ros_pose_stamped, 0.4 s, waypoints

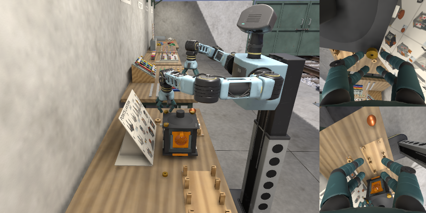R 327 -292 295, 1 0 -100, -93 38 -1, 38, tips 19 -27 131, 19 27 131, -19 27 131, -19 -27 131. L 489 -30 206, 4 -34 -94, 98 17 -2, 35, tips 19 24 131, 19 -26 131, -19 -16 129, -19 16 129. Base. Camera 492 1059 676, 2 -92 -39, -100 -2 0
right_pose: {position: {x: 0.3270, y: -0.2919, z: 0.2948}, orientation: {x: -0.559, y: 0.829, z: -0.002, w: 0.002}}
right_gripper: {position: 0.0377}
right_thumb: {thumb_x: 0.0185, thumb_y: -0.0270, thumb_z: 0.1312}
right_index: {index_x: 0.0186, index_y: 0.0269, index_z: 0.1315}
right_middle: {middle_x: -0.0186, middle_y: 0.0268, middle_z: 0.1310}
right_ring: {ring_x: -0.0186, ring_y: -0.0266, ring_z: 0.1310}
left_pose: {position: {x: 0.4894, y: -0.0296, z: 0.2058}, orientation: {x: 0.632, y: 0.755, z: -0.118, w: 0.128}}
left_gripper: {position: 0.0347}
left_thumb: {thumb_x: 0.0190, thumb_y: 0.0244, thumb_z: 0.1310}
left_index: {index_x: 0.0186, index_y: -0.0265, index_z: 0.1313}
left_middle: {middle_x: -0.0186, middle_y: -0.0155, middle_z: 0.1288}
left_ring: {ring_x: -0.0186, ring_y: 0.0162, ring_z: 0.1287}
base: {forward: 0.0000, left: 0.0000, turn_left: 0.000}

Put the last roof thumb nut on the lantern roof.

right_pose: {position: {x: 0.3269, y: -0.2919, z: 0.2948}, orientation: {x: -0.559, y: 0.829, z: -0.003, w: 0.002}}
right_gripper: {position: 0.0376}
right_thumb: {thumb_x: 0.0186, thumb_y: -0.0270, thumb_z: 0.1312}
right_index: {index_x: 0.0186, index_y: 0.0268, index_z: 0.1315}
right_middle: {middle_x: -0.0186, middle_y: 0.0267, middle_z: 0.1311}
right_ring: {ring_x: -0.0186, ring_y: -0.0261, ring_z: 0.1309}
left_pose: {position: {x: 0.4895, y: -0.0262, z: 0.2282}, orientation: {x: 0.624, y: 0.762, z: -0.116, w: 0.129}}
left_gripper: {position: 0.0381}
left_thumb: {thumb_x: 0.0191, thumb_y: 0.0278, thumb_z: 0.1309}
left_index: {index_x: 0.0186, index_y: -0.0274, index_z: 0.1312}
left_middle: {middle_x: -0.0186, middle_y: -0.0262, middle_z: 0.1313}
left_ring: {ring_x: -0.0186, ring_y: 0.0260, ring_z: 0.1311}
base: {forward: 0.0000, left: 0.0001, turn_left: 0.000}
